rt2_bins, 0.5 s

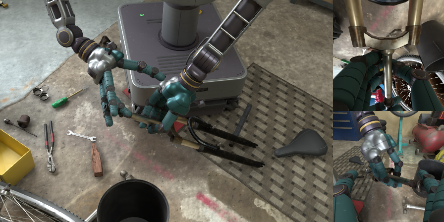R 469 -258 415, 66 69 -30, 73 -69 2, 197, tips 0 -115 232, 37 164 207, 0 110 236, -37 165 206. L 541 -227 300, 8 -51 -86, 99 -2 10, 0, tips 0 11 231, 37 -5 234, 0 -11 235, -37 -3 233. Camera 1372 -421 1402, -62 18 -76, 20 98 7

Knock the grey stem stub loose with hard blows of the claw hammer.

0 128 124 128 125 129 127 0 128 128 128 128 128 128 128 129 126 128 128 128 128 128 128 128 128 128 255 128 128 128 128 128 128 128 128 128 128 128 128
